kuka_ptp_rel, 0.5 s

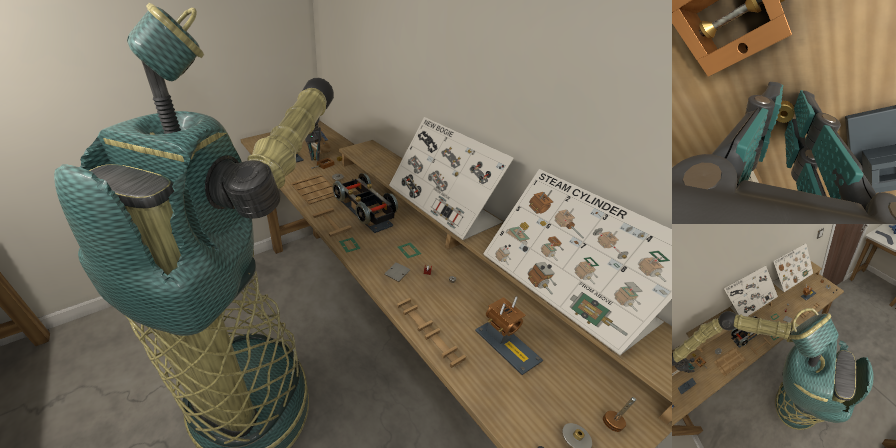R joints 105 -4 37 55 -42 -60 15, 934 80 26, 1 -1 -100, -39 92 -2, 15. Torso joints 724. Base. Camera -593 -818 883, 71 37 -60, 44 -90 -4

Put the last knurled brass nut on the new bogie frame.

PTP_REL {A1 5.80, A2 3.11, A3 2.36, A4 6.78, A5 -2.71, A6 2.28, A7 -4.81}
GRIP(0.0)
